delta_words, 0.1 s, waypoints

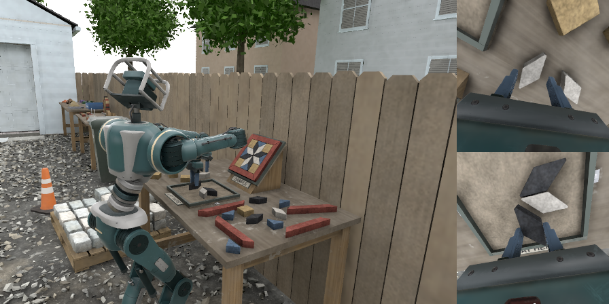R -164 540 1563, -1 100 0, 53 1 -85, 40. L -145 565 1897, 0 100 -1, -79 0 61, 58. Base. Camera 623, 1 23 97, 100 -3 0

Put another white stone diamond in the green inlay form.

R right 5 down 15 near 5 cw 1 close 10 L right 4 down 18 B500500500
